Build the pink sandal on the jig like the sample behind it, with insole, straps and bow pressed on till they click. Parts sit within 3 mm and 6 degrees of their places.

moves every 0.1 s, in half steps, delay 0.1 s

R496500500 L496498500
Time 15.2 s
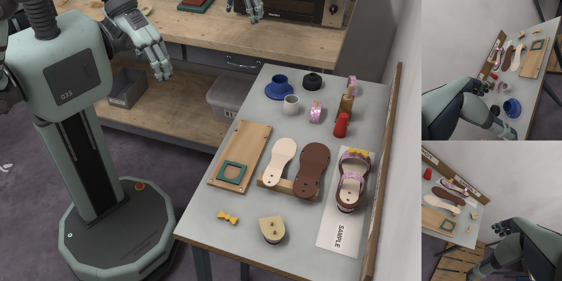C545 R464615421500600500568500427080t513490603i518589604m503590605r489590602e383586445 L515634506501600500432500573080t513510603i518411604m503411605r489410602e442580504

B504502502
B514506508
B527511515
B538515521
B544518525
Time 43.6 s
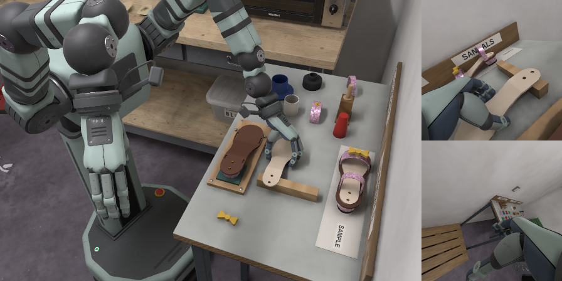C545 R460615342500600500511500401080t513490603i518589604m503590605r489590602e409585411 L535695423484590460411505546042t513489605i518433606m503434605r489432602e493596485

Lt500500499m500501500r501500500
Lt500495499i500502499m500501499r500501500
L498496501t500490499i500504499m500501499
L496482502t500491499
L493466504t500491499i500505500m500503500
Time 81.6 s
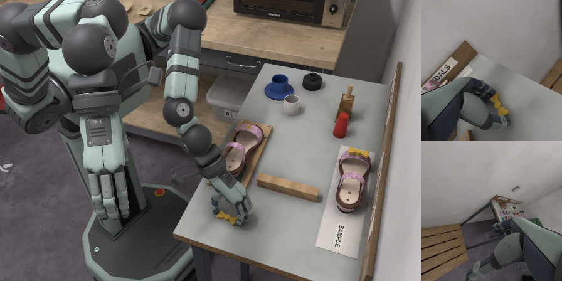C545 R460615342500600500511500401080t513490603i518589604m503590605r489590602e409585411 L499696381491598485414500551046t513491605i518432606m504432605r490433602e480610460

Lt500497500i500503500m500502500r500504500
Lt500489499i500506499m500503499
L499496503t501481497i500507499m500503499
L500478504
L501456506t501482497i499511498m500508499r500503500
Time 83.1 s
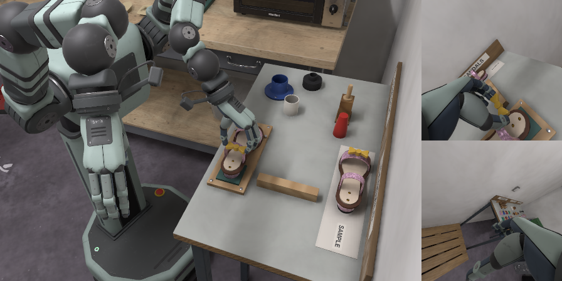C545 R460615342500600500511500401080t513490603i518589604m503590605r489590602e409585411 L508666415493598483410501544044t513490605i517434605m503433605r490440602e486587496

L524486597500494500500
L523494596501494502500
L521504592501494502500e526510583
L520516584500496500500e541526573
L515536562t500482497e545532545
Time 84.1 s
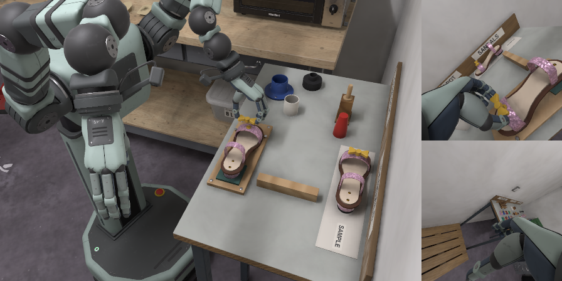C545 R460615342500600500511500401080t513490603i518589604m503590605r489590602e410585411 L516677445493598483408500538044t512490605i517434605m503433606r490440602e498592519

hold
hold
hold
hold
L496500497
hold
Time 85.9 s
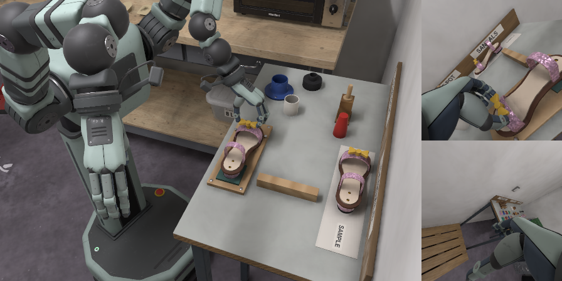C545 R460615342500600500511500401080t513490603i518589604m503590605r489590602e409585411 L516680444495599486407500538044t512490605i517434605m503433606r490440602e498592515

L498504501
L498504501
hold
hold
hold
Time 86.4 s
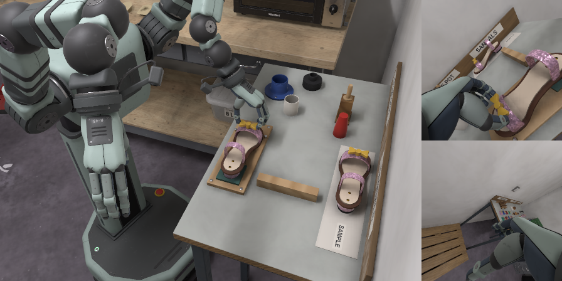C545 R460615342500600500511500401080t513490603i518589604m503590605r489590602e409585411 L516681444495599486407500538044t512490605i517434605m503433606r490440602e499593514

hold
L496500502
L496502502
L498504501500502500500
L498508501
L498510501
L498510501
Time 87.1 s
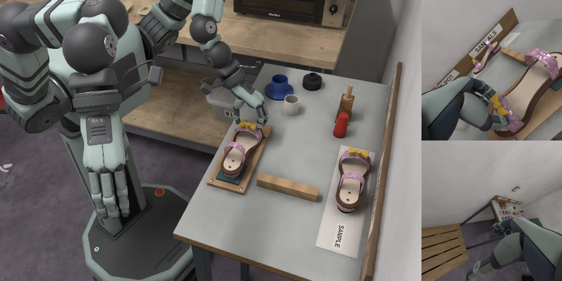C545 R460615343500600500511500401080t513490603i518589604m503590605r489590602e409585411 L516682444495599486408501538044t512490604i517434605m503433605r490440602e499593514

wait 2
L496506502t501491499i500505500m500504499
L496502502t501500500i500500501m500500501
L498500501t500501500i500499500m500499500r500499500
L498498501
Lt500501500i500499499m500499499r500498500
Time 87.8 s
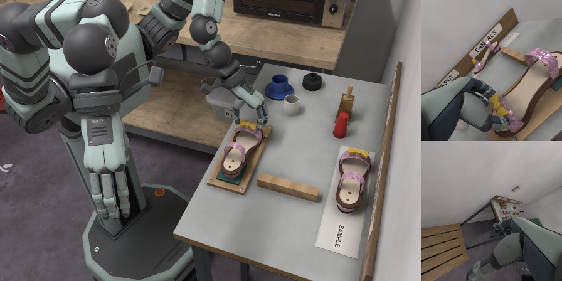C545 R460615342500600500511500401080t513490603i518589604m503590605r489590602e410585411 L516682444494599486408500538047t512492604i517432605m503432606r490439602e499593514

Li500499500m500499500r500498500
Lt500504500i500495500m500495500r500494500
Lm500495500r500492500
Lt500502500r500490500
hold
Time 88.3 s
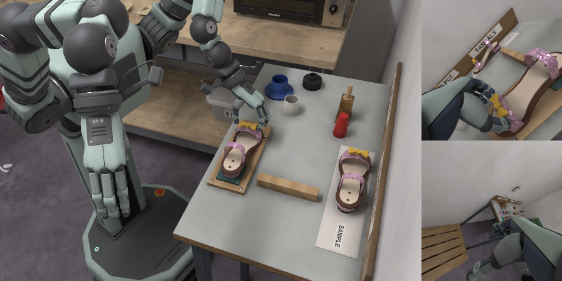C545 R460615342500600500511500401080t513490603i518589604m503590605r489590602e409585411 L516682444494599486408500538056t512496604i517427605m503427605r490430603e499593514

hold
hold
L497498504
hold
hold
hold
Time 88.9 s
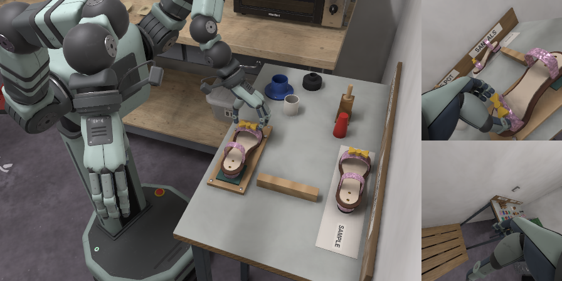C545 R460615342500600500511500401080t513490603i518589604m503590605r489590602e409585411 L516682445494599486408500538056t512495604i517427605m503426605r490427603e499593514

L498484501t500502500i500497500m500497500r500497500
L498466501t500506500i500493500m500494500r500493500
L498446501t500509500i500491500m500491500r500491500
L496432502t500510500i500490500m500490500r500490500
L496430502t501510499i500492500m500490500r500490499e493496530
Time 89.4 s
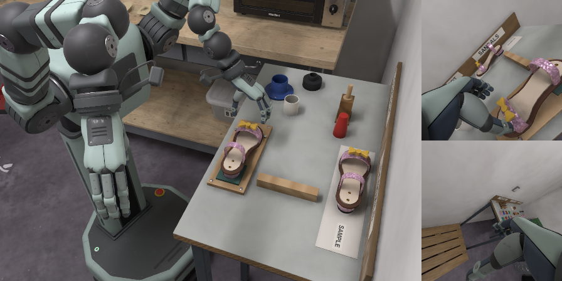C545 R460615342500600500511500401080t513490603i518589604m503590605r489590602e409585411 L516671444494599486408500539075t512505604i517417605m503417605r490417603e495590520

L500436504i500494499e512510528
L504452513e521518528
L508468521r500499500e519520529
L508480525e516520528
L508488525e513518525
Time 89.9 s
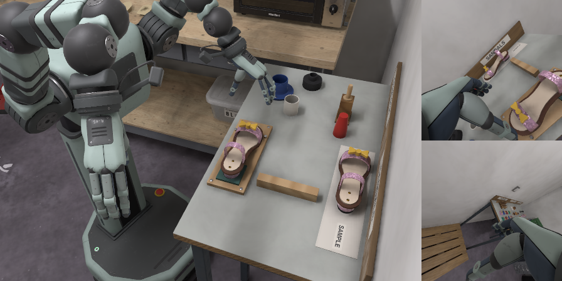C545 R460615342500600500511500401080t513490603i518589604m503590605r489590602e409585411 L518660448494599486408500538080t513511603i517411604m503411605r489410602e498594528

L504494516e509510513
hold
hold
hold
hold
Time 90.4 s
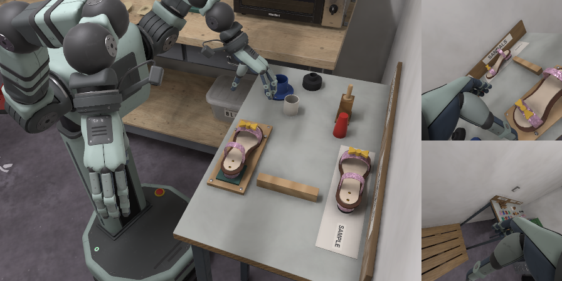C545 R460615342500600500511500401080t513490603i518589604m503590605r489590602e409585411 L519659450494599486408500538080t513511603i517411604m503411605r490410602e499595530

hold
hold
hold
hold
hold
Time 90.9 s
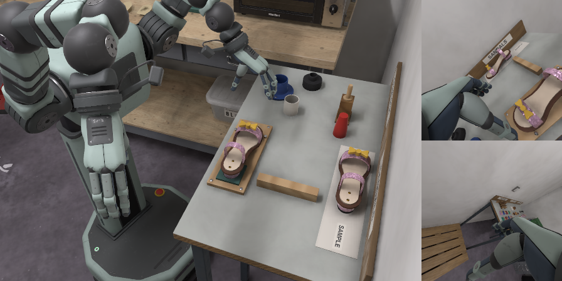C545 R460615342500600500511500401080t513490603i518589604m503590605r489590602e409585411 L519659450494599486408500538080t513511603i517411604m503411605r490410602e499595530

hold
hold
hold
hold
hold
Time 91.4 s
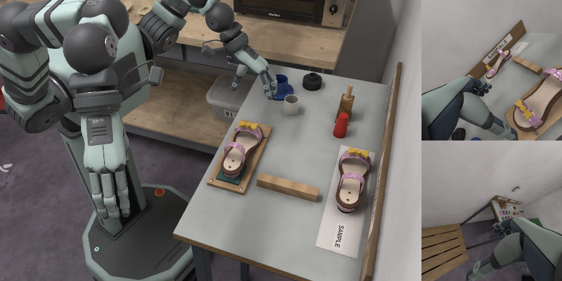C545 R460615342500600500511500401080t513490603i518589604m503590605r489590602e409585411 L519659450494599486408500538080t513511603i517411604m503411605r490410602e499595530

done
